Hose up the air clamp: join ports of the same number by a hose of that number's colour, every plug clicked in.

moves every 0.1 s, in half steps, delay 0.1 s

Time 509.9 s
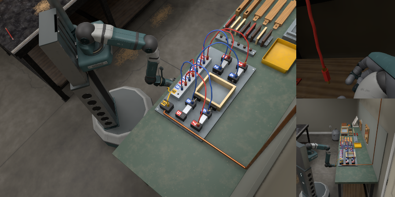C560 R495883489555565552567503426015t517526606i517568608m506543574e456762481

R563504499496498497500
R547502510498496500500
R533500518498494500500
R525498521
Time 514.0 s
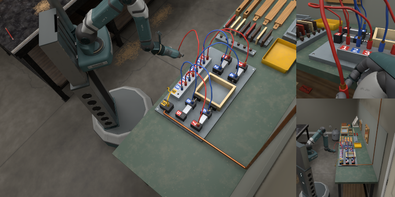C560 R495801493537580547579500438003t520532608i518556609m507545563e441673484

R491400472494502501500
R491400470493502507500
R492400466494502513500
R487404457494504513500
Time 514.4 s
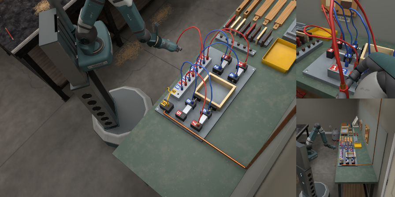C560 R493779487533584543578501437003t520532608i518556609m507545563e417655482

R485412445494508511500
R482428430496514509500
R478444417499518506500
R476464404499524504500t499521484
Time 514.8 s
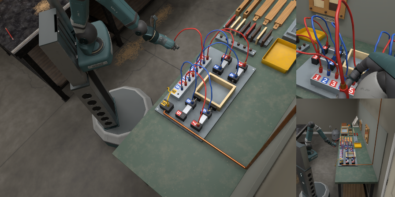C560 R489764474531587538572504431003t520532608i518556609m507545563e401648481

R473482398500526502500
R474496394500528500500
R474506392500530498500
R472510392501530496500
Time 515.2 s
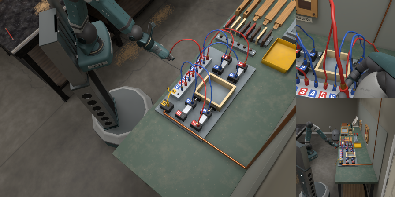C560 R483761450538587531555505417003t519532608i518556610m507545563e393647477

R472510392499530494500
R475512390497530491500
R479516391494528489500
R489526392491526482500
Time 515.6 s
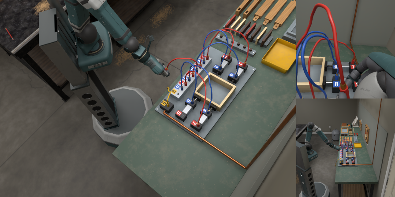C560 R479763428549585520536501407003t519532608i518556610m507545563e397648471

R500534394489524480500
R515542401491520482500
R530548408495516485500
R542554414498512489500
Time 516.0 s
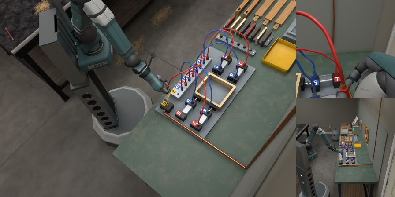C560 R483771407562578508522493403003t518533608i518556610m507545563e410656457

R548558421500510490500
R549560429500510490500
R546558437502508490500
R532556455504508491500
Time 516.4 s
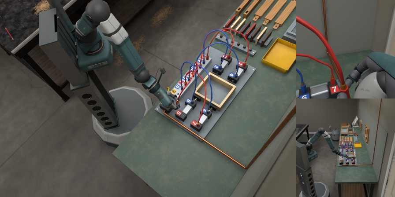C560 R494783392567574505515493401003t517533608i518556610m507545563e422670444

R519552471506508491500
R507546485506508491500
R501540494508508491500
R498536498507508493500t501520485
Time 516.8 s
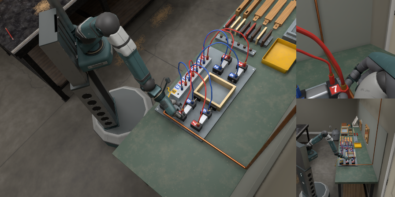C560 R497793388572569504508497400003t516533608i518557611m507545563e428679438

R498532498505506495500
R498520500503504496500
hold
hold
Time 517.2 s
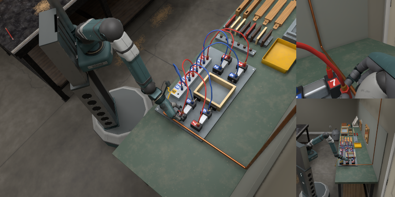C560 R497797388574567504506499400002t513534607i518557611m507545563e429682436

Rt506518488i506476479
Rt506517489i505477481
hold
hold
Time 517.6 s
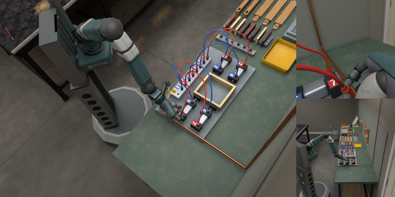C560 R497797388574567504506499400000t512535606i519555610m507545563e429683436

hold
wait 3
Rt507517489i505477481
hold
hold
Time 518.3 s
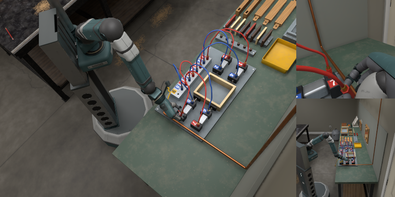C560 R497797388574567504506499400000t512535606i519555609m507545563e429683436

hold
hold
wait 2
Rt508517489
hold
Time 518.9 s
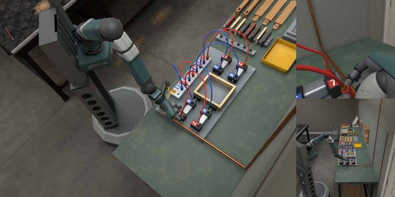C560 R497797388574567504506499400000t512535606i519555609m507545563e429683436

hold
hold
hold
hold
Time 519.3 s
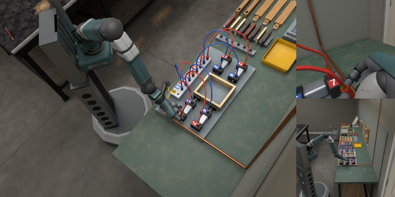C560 R497797388574567504506499400001t515535606i519555609m507545563e429683436

hold
hold
hold
hold
